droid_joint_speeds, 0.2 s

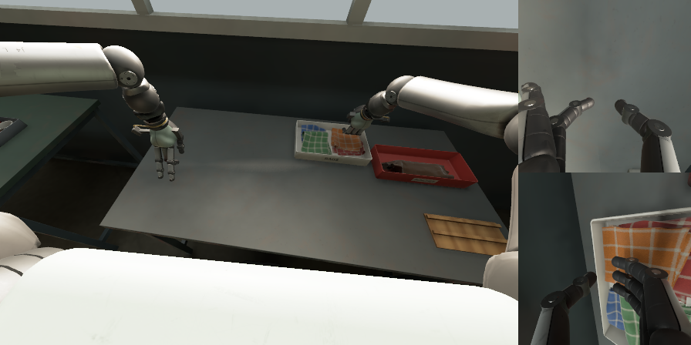R joints 97 39 -120 67 -41 -4 -55, 782 -357 905, 54 -3 -84, -84 4 -54, 22, tips 0 -21 145, 23 19 146, 0 19 147, -23 19 146. L joints 122 53 -130 109 -71 12 -41, 501 334 955, 1 0 -100, 100 -4 1, 30, tips 0 25 145, 23 -95 136, 0 -23 147, -23 -102 129. Torso joints 729. Base. Head 5 56. Camera 127 6 1444, 55 5 -83, 9 -100 0

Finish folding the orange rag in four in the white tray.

[0.34, 0.12, -0.12, 0.22, -0.34, 0.24, 0.08, 0.82, 0.000, 0.000, 0.000, 0.000, 0.000, 0.000, 0.000, 0.000, 0.000, 0.000, 0.000, 0.000, 0.00, 0.00, 0.00, 0.00, 0.00, 0.00, 0.00, 0.76, 0.000, 0.000, 0.000, 0.000, 0.000, 0.000, 0.000, 0.000, 0.000, 0.000, 0.000, 0.000, -0.001, 0.000, 0.000, 0.00, 0.00, 0.00]
